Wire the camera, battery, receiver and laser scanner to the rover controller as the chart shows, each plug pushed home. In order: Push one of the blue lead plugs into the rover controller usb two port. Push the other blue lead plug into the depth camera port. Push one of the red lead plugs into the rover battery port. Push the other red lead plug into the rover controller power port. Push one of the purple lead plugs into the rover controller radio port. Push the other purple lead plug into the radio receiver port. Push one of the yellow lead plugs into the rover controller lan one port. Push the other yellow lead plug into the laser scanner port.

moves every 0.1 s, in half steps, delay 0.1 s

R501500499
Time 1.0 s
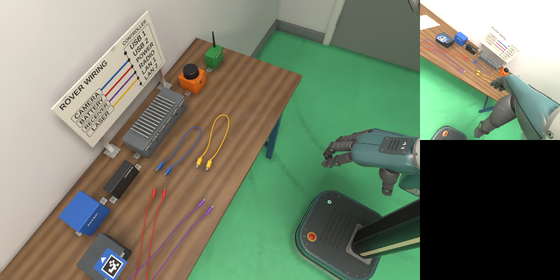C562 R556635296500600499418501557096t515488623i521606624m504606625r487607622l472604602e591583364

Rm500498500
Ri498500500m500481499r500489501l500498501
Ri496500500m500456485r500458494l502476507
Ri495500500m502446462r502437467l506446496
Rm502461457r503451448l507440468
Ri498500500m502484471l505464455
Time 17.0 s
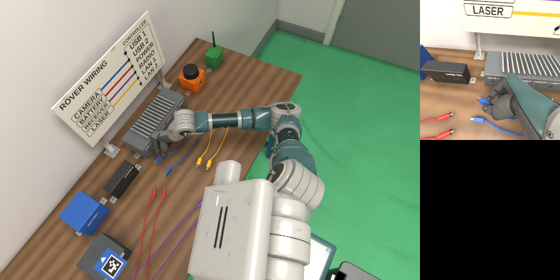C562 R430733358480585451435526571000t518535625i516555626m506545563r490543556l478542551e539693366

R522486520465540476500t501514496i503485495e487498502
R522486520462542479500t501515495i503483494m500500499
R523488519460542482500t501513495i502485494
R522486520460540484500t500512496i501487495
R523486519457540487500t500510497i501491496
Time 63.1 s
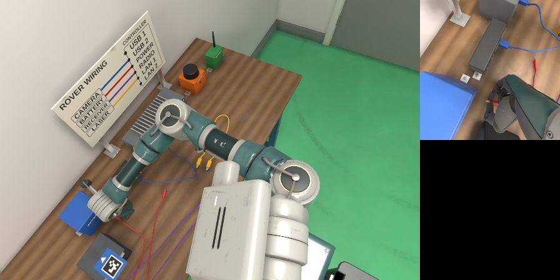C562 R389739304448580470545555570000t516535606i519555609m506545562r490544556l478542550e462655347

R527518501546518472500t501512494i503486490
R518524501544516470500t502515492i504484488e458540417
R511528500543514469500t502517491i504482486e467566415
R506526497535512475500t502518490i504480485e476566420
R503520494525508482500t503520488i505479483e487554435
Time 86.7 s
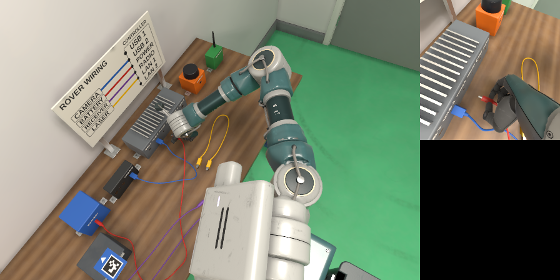C562 R442739379452586483548542577001t518535606i519556608m507545563r490543556l478542551e524648379

R480502509
R489500506
R490498505
R492498503
R494498500
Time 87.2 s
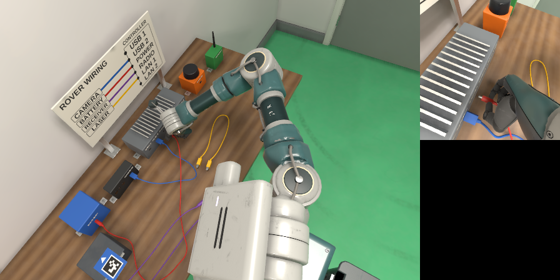C562 R436739382451586484548542577001t518535606i519556608m507545563r490543556l478542551e520649379

hold
hold
hold
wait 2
R501500499497498494500
R501502501494498492500
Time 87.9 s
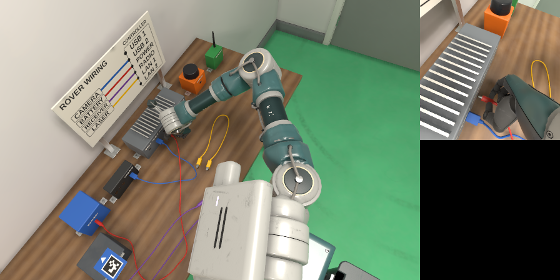C562 R435739382451586484548542577001t518535606i519557608m507545563r490543556l478542551e519649379

R499500501
R497500500
R497498497499500499500
hold
hold
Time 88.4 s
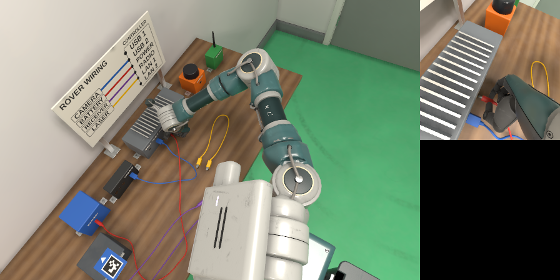C562 R435740383455587481550543576001t518535606i519557608m507545563r490543556l478542551e517649379

hold
R500498500
hold
R497500500
R496500502
R493498502
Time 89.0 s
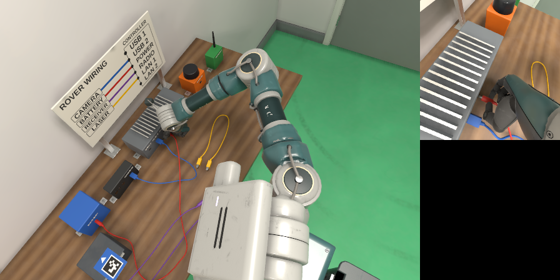C562 R435740383455587481550543576001t518535606i519557608m507545563r490543556l478542551e517649378

R492498503
R493498502t501505498i501494497
Rt501506497i501493496
Rt502508497i502491495
Rt502509496i502491494
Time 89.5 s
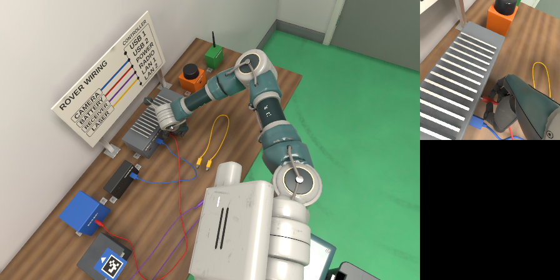C562 R434740384455587481550543575001t517535606i519556607m507545563r490543556l478542551e516649378

R496498499t502512494i502488492
R493498499t503518490i502483488
R490496499t504519489i503482488
R487494499t504520488i503481487
R487496499i504481487
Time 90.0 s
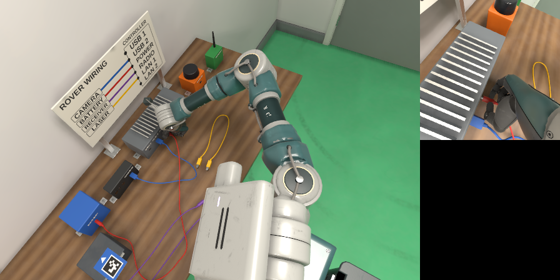C562 R433740384455587481550543575000t516536605i519556607m507545563r490543556l478542551e515649378

R489496500501498501500t504519489
hold
hold
R489494500
R486494500
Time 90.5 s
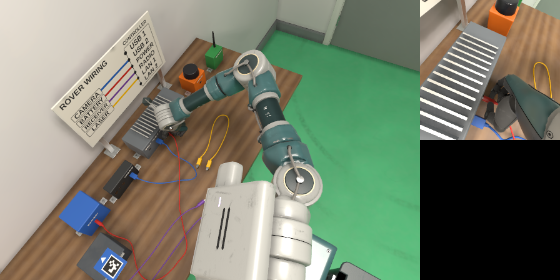C562 R433740384455587481550542576000t516536605i519556607m507545563r490543556l478542551e515649378

R484492502
R482492502
hold
hold
hold
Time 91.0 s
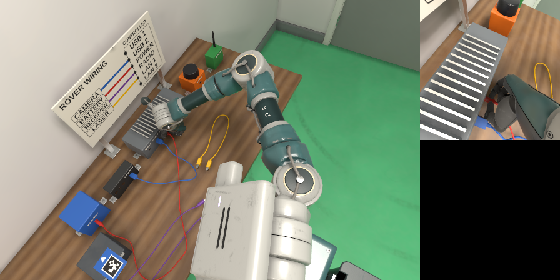C562 R431740385455587481550542576000t516537605i519557607m507545563r490543556l478542551e513649378

R494496497e497494500
R498496496
R504498496
R507498496
R505498494
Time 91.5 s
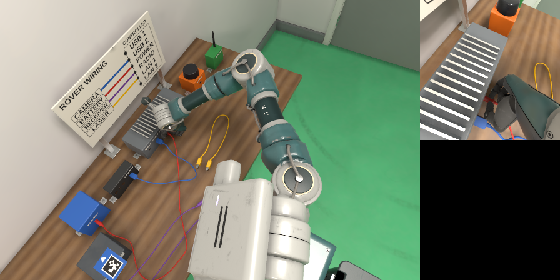C562 R432740385455587481549542576000t517536605i519556607m507545563r490543556l478542551e514648378

Rt503513493i503486491
Rt501505498i501495498
Rt499500500i500501500
Rt499499500
Rt500498500i500501499
Rt500498500i500501500
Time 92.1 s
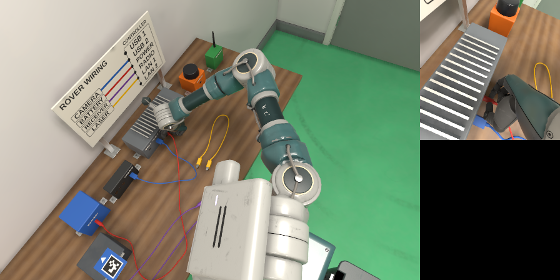C562 R432740384455587481549542576002t517535606i518558608m507545563r490543556l478542551e515648378

Rt500494501i499506500m500499502r500499501l500499501
R501500499t500494502i499507500m500499505r500499504l500500503
Rt500497500i499505500m500498507l500499504
Ri500501500m500499507r500499507l501497504
Rm500500506l501498504
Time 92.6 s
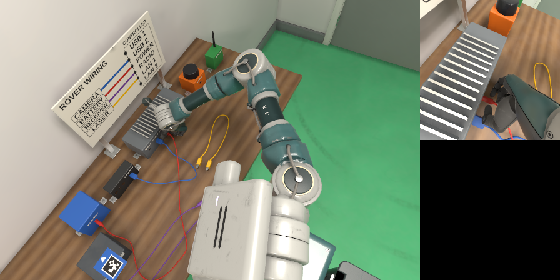C562 R433740384455587481549542576011t517528607i518565608m507544567r490541559l478541553e515648378

Rr500499504l501499504
Rr500500502
hold
hold
R508482500501500499500
